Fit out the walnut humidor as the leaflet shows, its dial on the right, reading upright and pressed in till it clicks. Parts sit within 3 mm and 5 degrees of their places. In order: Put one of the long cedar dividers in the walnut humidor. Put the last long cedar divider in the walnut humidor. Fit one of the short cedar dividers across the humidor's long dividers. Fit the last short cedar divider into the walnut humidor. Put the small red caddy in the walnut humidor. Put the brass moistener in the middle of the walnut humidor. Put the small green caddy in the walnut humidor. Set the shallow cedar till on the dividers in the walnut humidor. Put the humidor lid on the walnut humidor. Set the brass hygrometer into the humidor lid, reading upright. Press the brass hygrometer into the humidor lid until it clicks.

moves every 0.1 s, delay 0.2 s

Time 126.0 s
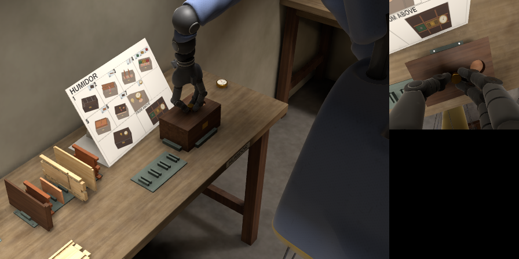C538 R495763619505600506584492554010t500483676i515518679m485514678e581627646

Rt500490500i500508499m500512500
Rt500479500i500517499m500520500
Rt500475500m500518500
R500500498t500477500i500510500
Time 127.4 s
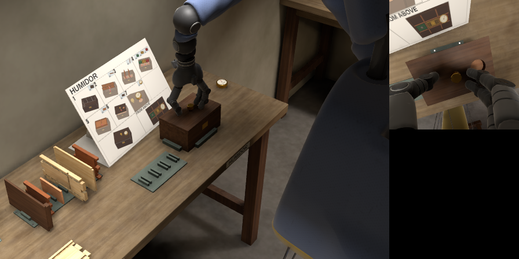C538 R495763618505600506584493554060t500455676i515537678m485537678e582627647

Rt500505500
Rt500505500
Rt500506500
Rt500506500
Rt500506499
Rt500505499
hold
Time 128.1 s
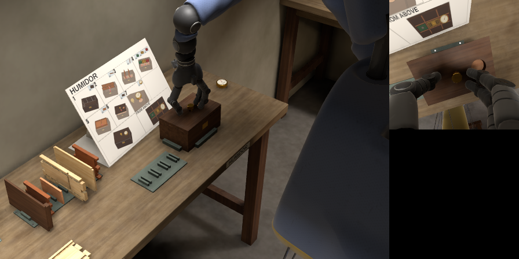C538 R494763618504600505584493554055t500459677i515537678m485537678e582627647

R501497499t500503500
R501492499
R501481500t500501500
R502470501501500500500t500498500
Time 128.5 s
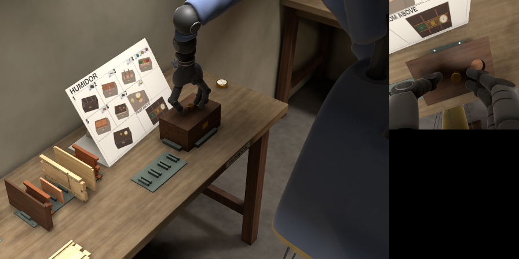C538 R495762618505600506584493554051t500463677i515537678m485537678e582627647

R508469515504503506500
R517477534508506514500e556491517
R525486550509508519500e574501525
R527491556509509519500e578510526
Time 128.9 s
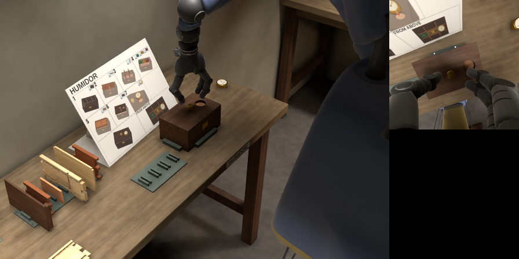C538 R497752623500599510586495551053t500462677i515537678m485537678e588622647

R526494558507510516500e571515522
R525496558505510511500
R524498558503510506500e553530518
R524501559501510502500e543534516
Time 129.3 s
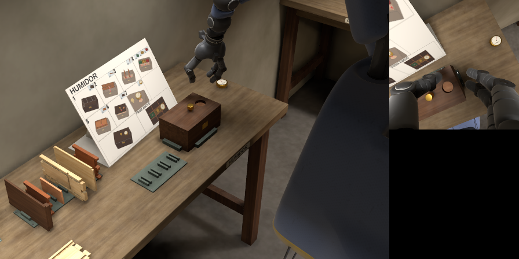C538 R507748648477595522591512540053t500462677i515537678m485537678e618624656

R525506560497510498500e529525510
R524510559492509494500
R522516557488509490500
R520522555485509488500
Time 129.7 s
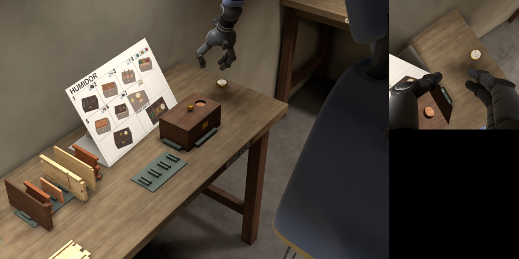C538 R518750673480595523595514527053t500462677i515537678m485537678e636634662

R517529545486507489500
R512533533489505491500e468519504
R508533518494503494500e474517503
R503529505
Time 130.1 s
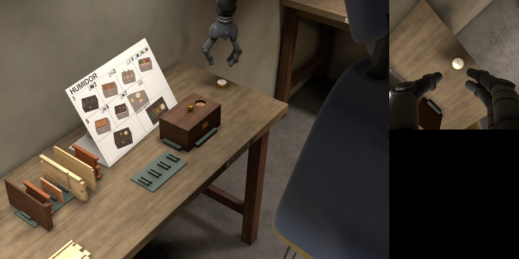C538 R526761694496600503599503514053t500462677i515537678m485537678e631641664

R502523499
R500515498
R500509498
R499505498
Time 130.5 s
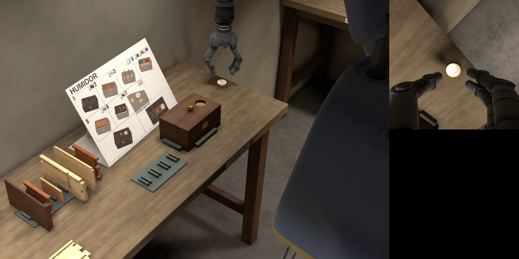C538 R528773698500600500599500512053t500462677i515537678m485537678e625647665

R499502498
hold
hold
hold
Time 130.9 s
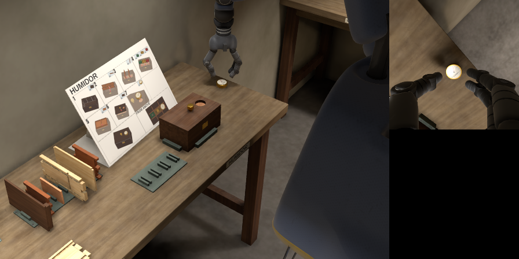C538 R527776698500600500599500512053t500462677i515537678m485537678e624649666

hold
R500503498500501500500
R500509498
R500517497500501500500e497519504
R500521497e499528506
R501518498
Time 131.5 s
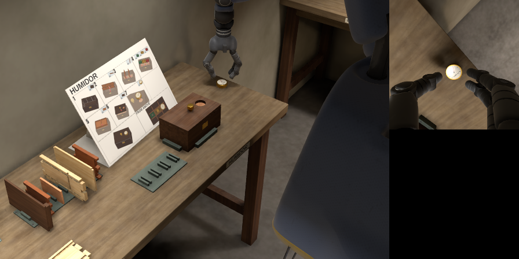C538 R527778697500600500599500512053t500462677i515537678m485537678e624650666

R501511499
R500503499
hold
hold
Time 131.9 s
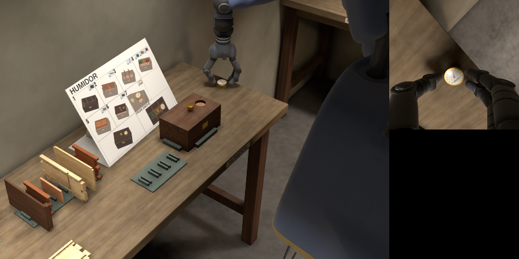C538 R527786697500600500599500511053t500462677i515537678m485537678e624657667

hold
Rt500504500i500496500m500496500
Rt500505500i500495500m500495500
Rt500505500i500495500
Rt500505500i500495500m500495500
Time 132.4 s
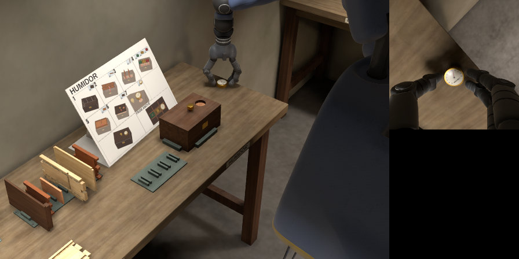C538 R527786697500600500599500511052t500462677i515537678m485537678e624657667

Rt500505500i500495500m500495500
Rt500501500i500495500
Rt500501500i500499500m500499500
Rt500509497i500494498m500495498
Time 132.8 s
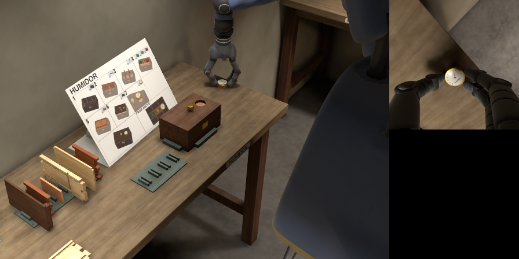C538 R527786697500600500599500511040t500468677i515531678m485530678e624657667

Rt500518494i500488496m500489497
Rt500523492i500483495m500485496
Ri500483495m500485496
R500493498m500484496
R500486498
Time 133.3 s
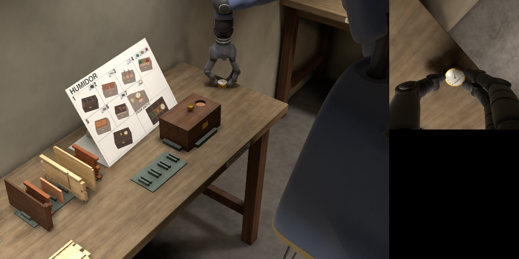C538 R527786697500600500599500511037t500470676i515530678m485529678e624657667

R499475497501500500500
R499466495502500501500
R497454487504500503500
R495447478508500506500
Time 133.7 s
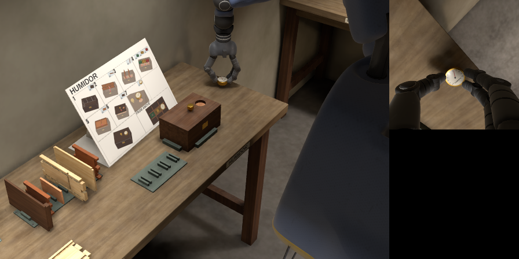C538 R527781697500600500599500511036t500470676i515530678m485529678e625655667

R490448464513500510500e531477495
R487457452516500512500
R483468442514499512500
R480478438510499510500
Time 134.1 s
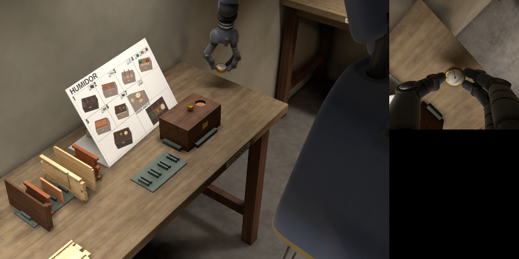C538 R525761689491599512599508511036t500470676i515530678m485529678e636645665

R479489437503499506500e486492498
R479495437497499502500e474492497
R478500437489499496500e463494497
R479502439482499490500e455498496
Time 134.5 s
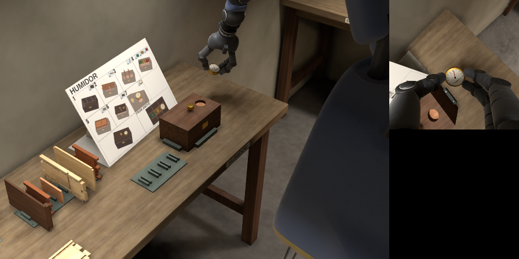C538 R517751664477594527597520514036t500470676i515530678m485529678e636640664

R480503447477499486500e454502496
R483505456476499485500
R487507468479499487500
R491509477484499490500
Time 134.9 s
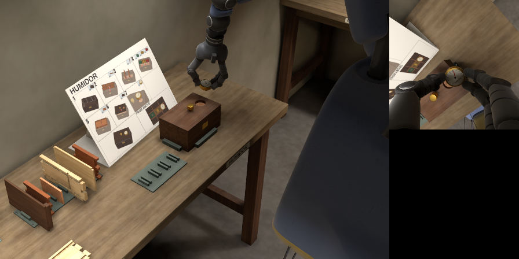C538 R508753639488599506599512512036t500470676i515530678m485529678e619638662

R496511487491499494500
R499510494
R500508498499500500500
R500504499
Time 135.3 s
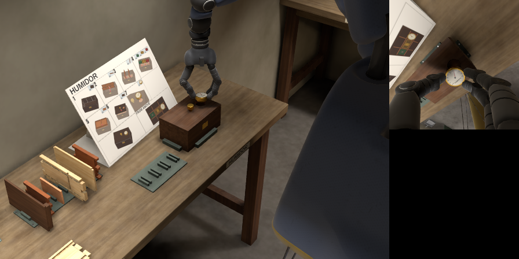C538 R505757629502599484599500512036t500470676i515530678m485529678e606642661

R500502499
hold
hold
hold
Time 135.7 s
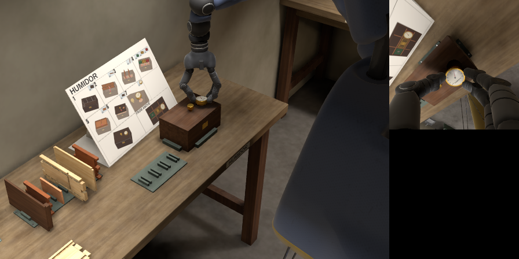C538 R505760629502599483599500512036t500470676i515530678m485529678e606644661

hold
R499499500
R498499501500501500500
R497500504
R498501506
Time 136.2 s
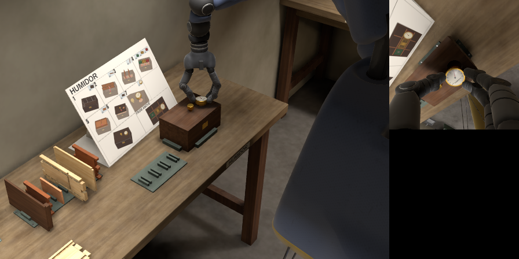C538 R504760629502599483599500512036t500470676i515530678m485529678e606644661

R499502505
R500502503
R500501502
R500501501
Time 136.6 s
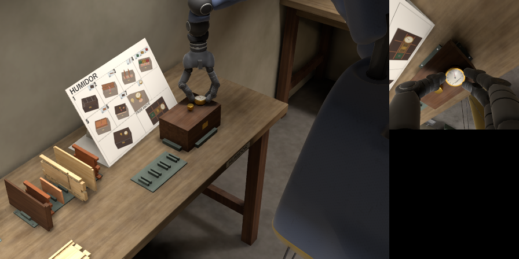C538 R504761632502598483599500511036t500470676i515530678m485529678e605645661

R500501500
R500500500
R500499500503500500500
R500499498506500501500
